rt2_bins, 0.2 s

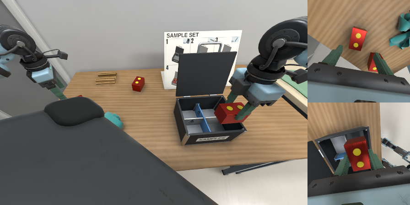R 508 -43 172, -6 -6 -100, -75 -66 8, 50. L 221 577 127, 0 0 -100, -34 -94 0, 85. Base. Head 36 50. Camera 177 45 465, 52 38 -77, 59 -81 0

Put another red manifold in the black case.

0 128 128 128 128 128 128 163 128 128 128 128 128 128 59 128 128 128 128 128
